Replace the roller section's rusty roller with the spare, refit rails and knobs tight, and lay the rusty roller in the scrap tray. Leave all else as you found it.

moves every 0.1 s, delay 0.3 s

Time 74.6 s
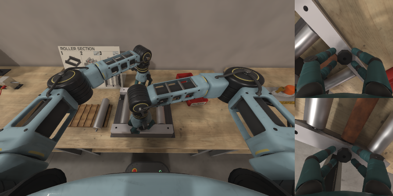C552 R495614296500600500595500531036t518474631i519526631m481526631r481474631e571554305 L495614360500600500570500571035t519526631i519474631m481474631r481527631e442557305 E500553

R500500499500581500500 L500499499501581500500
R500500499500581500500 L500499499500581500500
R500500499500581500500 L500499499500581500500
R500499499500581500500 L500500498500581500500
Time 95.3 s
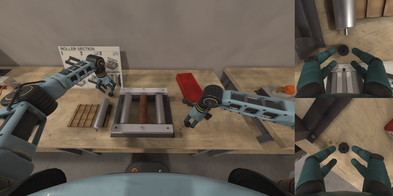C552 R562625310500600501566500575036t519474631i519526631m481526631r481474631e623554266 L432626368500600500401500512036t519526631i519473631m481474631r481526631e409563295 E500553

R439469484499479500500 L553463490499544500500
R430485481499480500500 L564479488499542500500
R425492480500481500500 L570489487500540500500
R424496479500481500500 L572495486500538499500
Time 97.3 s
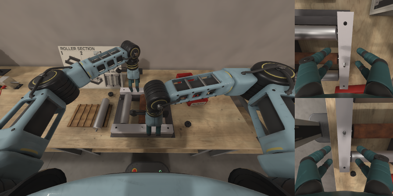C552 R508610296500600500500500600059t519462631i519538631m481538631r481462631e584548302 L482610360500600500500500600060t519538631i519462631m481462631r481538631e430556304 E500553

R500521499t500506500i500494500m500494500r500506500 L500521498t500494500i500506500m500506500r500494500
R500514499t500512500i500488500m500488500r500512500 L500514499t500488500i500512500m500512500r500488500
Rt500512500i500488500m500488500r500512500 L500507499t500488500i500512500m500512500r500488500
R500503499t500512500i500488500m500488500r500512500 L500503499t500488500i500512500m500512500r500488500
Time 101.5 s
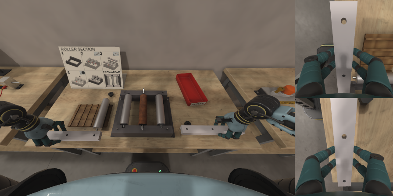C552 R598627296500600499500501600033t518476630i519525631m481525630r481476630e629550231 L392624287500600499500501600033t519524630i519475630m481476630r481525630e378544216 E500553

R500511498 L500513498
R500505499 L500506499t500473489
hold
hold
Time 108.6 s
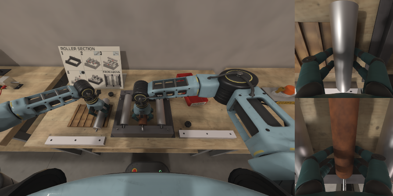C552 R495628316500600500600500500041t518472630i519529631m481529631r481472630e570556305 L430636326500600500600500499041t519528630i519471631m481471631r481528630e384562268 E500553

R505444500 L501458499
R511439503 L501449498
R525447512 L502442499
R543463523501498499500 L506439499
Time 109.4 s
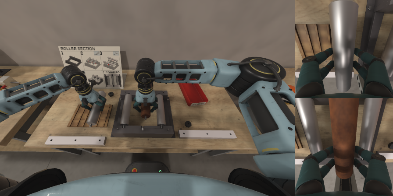C552 R502604319500600499600500500041t518472630i519529631m481529631r481472630e577546304 L431615326500600500600500500041t519528630i519471631m481471631r481528630e382556267 E500553

R574498538 L560490500e528499539
R574498539501497499500 L562495499e533500540
R574498539 L562497499e538502540
R574498539501498499500 L563498499e539502537
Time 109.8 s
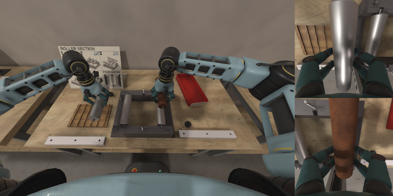C553 R523602331499600499600501503041t518472630i519529631m481529631r481472630e593546298 L442603326500600500600500500041t519528630i519471631m481471631r481528630e386554274 E500553

R573498538501498499500 L563498500
R573498538502497499500 L563498499
R573498538502497499500 L562498499
R573498539 L562499499
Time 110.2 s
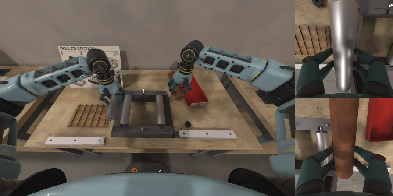C553 R546602345499600499600501506041t518472630i519529631m481529631r481472630e602546292 L462602327499600500600501500041t519528630i519471631m481471631r481528630e397555287 E500553

R568507536502498499500 L556505499
R558522531502497499500 L547516499
R543534522 L532524499
R524538512502498499500 L517526499
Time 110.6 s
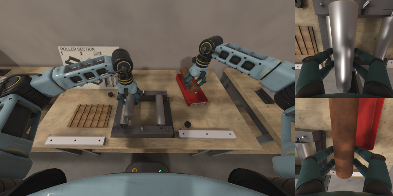C553 R569603357499600498600501509041t518472630i519529631m481529631r481472630e605547290 L482603327499600499600501500041t519528630i519471631m481471631r481528630e412555297 E500553

R509531505 L506521498
R501519501502499499500 L500513498
R499509499 Lt500472490r500458479
hold
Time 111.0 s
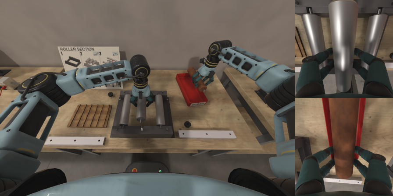C553 R585612366499600498599501512041t518472630i519529631m481529631r481472630e602551291 L494609327499600499600501500041t519528630i519471631m481471631r481528630e422558301 E500553

hold
hold
R498498498502500500500
R498497498
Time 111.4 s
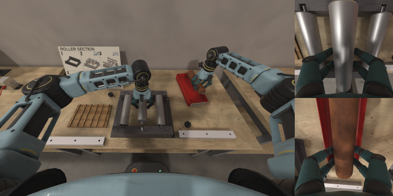C553 R586618367500600499599500513041t518472630i519529631m481529631r481472630e602553292 L495613327500600500600500500041t519528630i519471631m481471631r481528630e423560301 E500553

hold
hold
hold
hold
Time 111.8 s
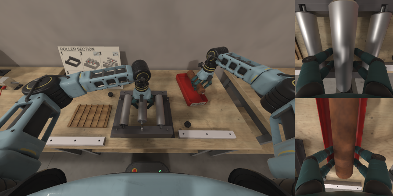C553 R586618367500600500599500513041t518472630i519529631m481529631r481472630e602554292 L495613327500600500600500500041t519528630i519471631m481471631r481528630e423560301 E500553

R498497498 L498498498
R497497498 L497498498
hold
R497496498
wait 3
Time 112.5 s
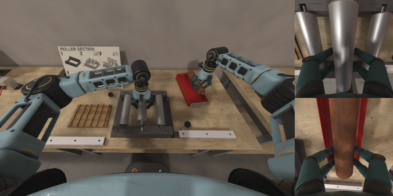C553 R586618367500600500599500513041t518472630i519529631m481529631r481472630e602554292 L495613327500600500600500500041t519528630i519471631m481471631r481528630e422560301 E500553

R499507500 L499509499
R499517501 L499520499
R499531501 L499528499
R499538501 L499529499
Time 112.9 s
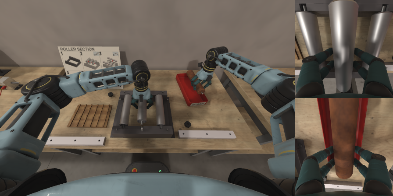C553 R585618367500600500599500513041t518472630i519529631m481529631r481472630e602553292 L495613327500600500600500500041t519528630i519471631m481471631r481528630e422560301 E500553

R499538499 L499524498
R498532498 L499518498
R499524498 L499513498
R499517498 L498510498
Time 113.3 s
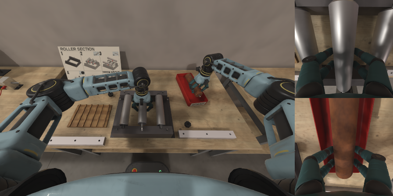C553 R585628368500600500599500513041t518472630i519529631m481529631r481472630e600557293 L495622328500600499600500500041t519528630i519471631m481471631r481528630e423563300 E500553

R499510498 L498506498
R499504498 L499503498
R499500499
Rt500527490i500456477m500456476
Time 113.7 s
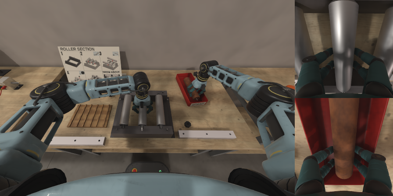C553 R585637367500600500599500513041t518472630i519529631m481529631r481472630e598561294 L495627328500600500600500500041t519528630i519471631m481471631r481528630e423566300 E500553

hold
Li500545476m500545475
hold
hold
R499499498500500500500t500514496i500475492m500475492r500523493 L499500499t500485496i500525492m500526491r500477493
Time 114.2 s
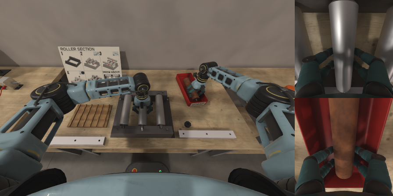C553 R585638368500600500599500513041t518472630i519529631m481529631r481472630e597562294 L495628328500600500600500500041t519528630i519471631m481471631r481528630e423566300 E500553

R499498498t500499500i500499500m500501500r500501500 Lt500499500i500499500m500499500r500499500
Rt500498500i500502500m500502500r500498500 Lt500502500i500498500m500498500r500502500
R499497498t500497500i500504500m500504500r500496500 L499498499t500504500i500496500m500496500r500504500
R499490498t500497500i500503500 L498488499t500507500i500494500m500494500r500507500
R499480498m500502500 L499475499t500507500i500494500m500494500r500507500
R499468498500496500500r500498500 L499458499500494500500i500497500m500496500r500505500
R499459499500492500500t500499500r500498500 L496446497500487500500t500503500i500498500m500498500r500503500
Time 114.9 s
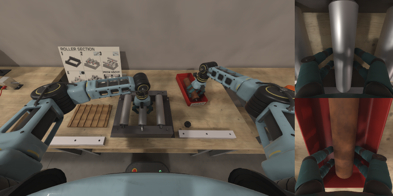C552 R585638368500600500599500513047t518469630i519532631m481532631r481469631e597562294 L495628328500600500600500500047t519531630i519468631m481468631r481531631e423566300 E500553

R499448499500486500500t500498500 L483441492500479500500t500501501
R500440498499481500500t500495500i500504500m500504500r500495500 L465445485500473500500
R500435492499477500500t500495501e510472495 L446462478500471500500
R501437483500474500500m500504500e516473489 L431479472499472500500
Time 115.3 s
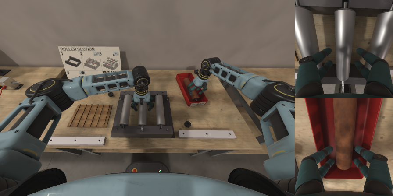C552 R585630368500600500599500516050t518467630i519534631m481534631r481467631e599559293 L494617328500600500600500505058t519538630i519463631m481463631r481537631e422562301 E500553

R503451466500472500500i500502500e528479476 L423492469499473501500
R506468450499472500500 L421497467499473501500
R509484438499473500500 L421499467499473501500
R511493432499474500500 L420500468499473501500
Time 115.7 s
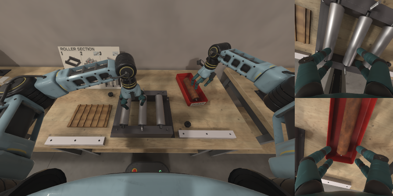C553 R586611366500600500592500538059t518462631i519537631m481537631r481463631e603550291 L481603322501600501594499534059t519538631i519462631m481463631r481538631e408557296 E500553

R511498430499475500500 L419500472498473501500
R510499429498475500500 L417500476498473501500
R510500430498476500500 L416500479498473501500
R510500430498476500500 L416500480499474501500
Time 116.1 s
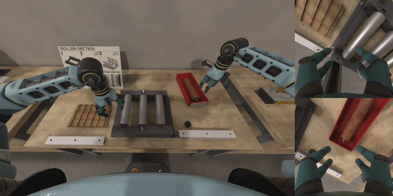C552 R588602350500600501577499564060t518462631i519538631m481538631r481462631e617547277 L456602313501600501580498560059t519538631i519462631m481463631r481538631e387556277 E500553

R510500430498476500500 L417500476499474501500
R511501430498475500500 L419500471500475501500e494485419
R511506431498474500500 L422501463500474501500e504485420
R511513434499472500500 L426505458500474501500e511486423
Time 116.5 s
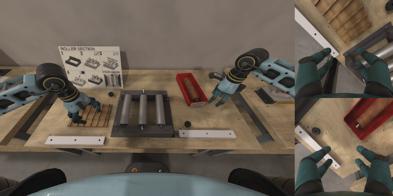C552 R592602328501600501557499582060t518462631i519538631m481538631r481462631e626549259 L430602306501600500559499580059t519538631i519462631m481463631r481538631e376551251 E500553

R508526444499472501500 L437519458499471501500e514487434
R505537458498473501500 L449534462499470501500e514490450
R503540474498478500500e496503476 L467542474499474501500
R501535487499483500500 L482540485499480501500e504497489
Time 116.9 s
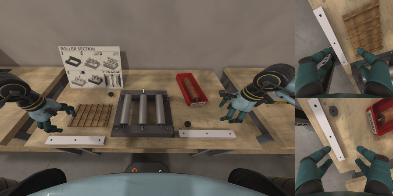C552 R596603307501600501531499595060t518462631i519538631m481538631r481462631e630550238 L405603296501600501535499594059t519538631i519462631m481463631r481538631e375546225 E500553

R501524495 L492529494500488501500e501498498
R500513498500495500500 L497517497500493501500e500497502
L499508498
R500502499500499500500
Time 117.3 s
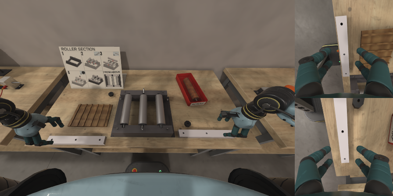C552 R597616296500600500503500600060t518462631i519538631m481538631r481462631e629551227 L392616287501600500504500600059t519538631i519462631m481463631r481538631e379544213 E500553

hold
hold
hold
hold
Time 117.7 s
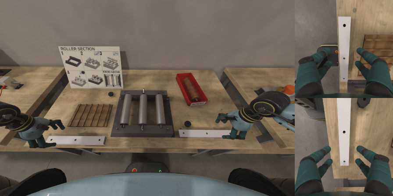C552 R597618296500600500500500600060t518462631i519538631m481538631r481462631e629551227 L391618286500600500500500600059t519538631i519462631m481463631r481538631e379543213 E500553

hold
R501500500 L501500500
L502500500
hold
R501500500
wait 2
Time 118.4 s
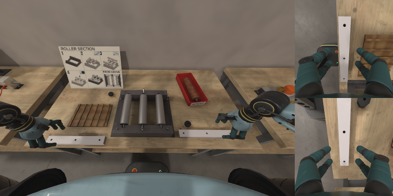C552 R597618296500600500500500600060t518462631i519538631m481538631r481462631e629551227 L391619286500600500500500600059t519538631i519462631m481463631r481538631e379543214 E500553

hold
R500513499 L500513500
R500527499 L500527500
R500543499 L500543500
R500550500 L500550500
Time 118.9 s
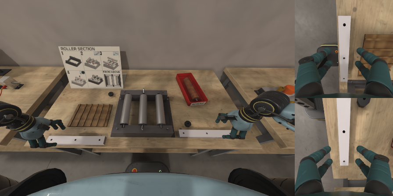C552 R597619296500600500500500600060t518462631i519538631m481538631r481462631e629551228 L392619286500600500500500600059t519538631i519462631m481463631r481538631e379543214 E500553

R500547499 L500546499
R500537499t500506500i500494500m500494500r500506500 L500537498t500494500i500506501m500506501r500494501
R500524498t500512500i500488500m500488500r500512500 L500523498t500488500i500512501m500512501r500488501
R500513498t500512500i500488500m500488500r500512500 L500513498t500488500i500512500m500512500r500488500
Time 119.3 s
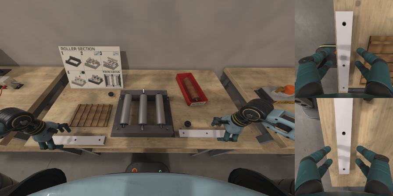C552 R598632296500600500500500600060t518462631i519538631m481538631r481462631e629551231 L391632286500600500500500600059t519538631i519462631m481463631r481538631e377544218 E500553

Rt500512500i500488500m500488500r500512500 Lt500488500i500512500m500512500r500488500
R500502499t500504499i500494499m500494499r500506499 L500502499t500496499i500507498m500507498r500493498
Rt500513496i500479494m500480494r500520494 Lt500486495i500523492m500522492r500478492
Rt500524490i500463483m500464483r500535484 Lt500475489i500538481m500538481r500462481
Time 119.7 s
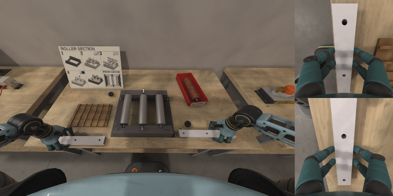C552 R598640296500600500500500600038t518473631i519528631m481528631r481472631e630552235 L391640286500600500500500600038t519527631i519473631m481473631r481528631e376545222 E500553

Rt500530486i500456475m500456475r500543476 Lt499470486i500543475m500543475r500457475
hold
Lr500458476
Rr500541476 Lt500472487
R500495499 L500494499
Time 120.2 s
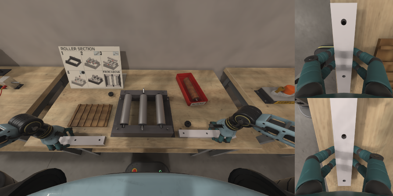C552 R598640296500600500500500600033t518476630i519525631m481525630r481476630e630552235 L391640286500600500500500600033t518524630i519475631m481475631r481525630e376545223 E500553

R500486499 L500483499
R500472499 L500466500e504496482
R500457499e498499482 L500447499e507495476
R501443499e499501479 L501430500e508496473
R500433499 L503420500e508497476
R496429501 L512422508e502502492
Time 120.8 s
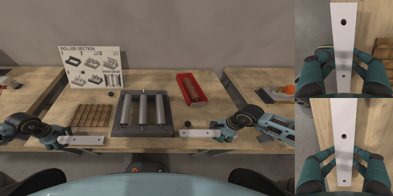C552 R597637296500600500500500600033t518476630i519525631m481525630r481476630e630551233 L391636286500600500500500600033t519524630i519475631m481475631r481525630e377545220 E500553

R488429505 L526432519
R475439512 L542451533
R458457522 L555471544
R444475527 L563486551
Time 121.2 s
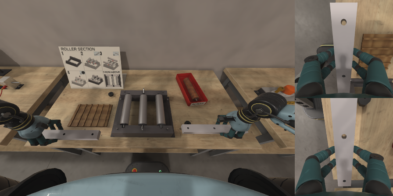C552 R597618296500600501500499600033t518476630i519525631m481525630r481476630e629552227 L392613287499600501500499600033t519524630i519475631m481475631r481525630e379544213 E500553

R435488527 L566495554
R429494521 L568498554
R426497513 L569499553
R424498505 L569498552
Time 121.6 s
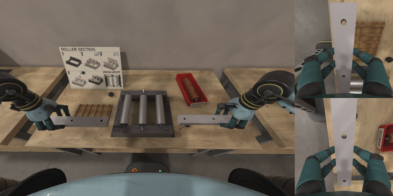C552 R587602302501600500500500600033t518476630i519525631m481525630r481476630e630550239 L407601299499600500500500600033t519524630i519475631m481475631r481525630e375547231 E500553

R423499498e469493569 L569498553
R423499491e465493565 L569498553
R424499485e460490561 L569499554
R426499479 L569499553
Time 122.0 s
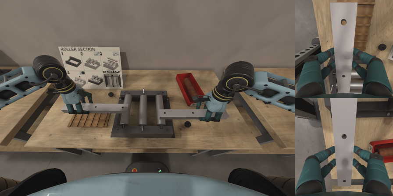C552 R564601307502600500500500600033t518476630i519525631m481525630r481476630e625548262 L428601317499600499500501600033t519524630i519475631m481475631r481525630e378553260 E500553

R427499475 L569498553
R428499475 L569498553
R428499479 L569498553
R435503485 L563502549
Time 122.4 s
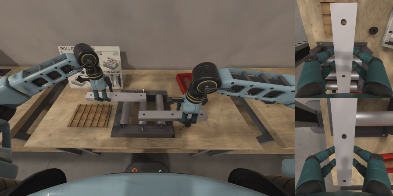C552 R540600303502600500500500600033t518476630i519525631m481525630r481476630e613545283 L450600334500600499500501600033t519524630i519475631m481475631r481525630e394556284 E500553

R446511491 L554509541
R462518494 L540516530
R478523496t501528487i500456474 L524522517
R489522497e491510504 L511523508
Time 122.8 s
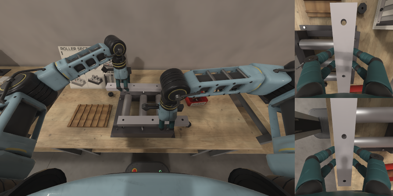C553 R515601297502600500500500600033t518476630i519525631m481525630r481476630e588544300 L474601353500600498500502600033t519524630i519475631m481475631r481525630e422555302 E500553

R495515498e498505501 L503517503
R498508499 Le501502500
L500503500
R500500499
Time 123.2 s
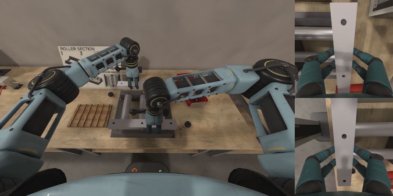C553 R508607296501600500500500600033t519476630i519525631m481525630r481476630e583547302 L482607359500600499500501600033t519524630i519475631m481475631r481525630e430556303 E500553

hold
R500499499500500501500 L500499498
hold
hold
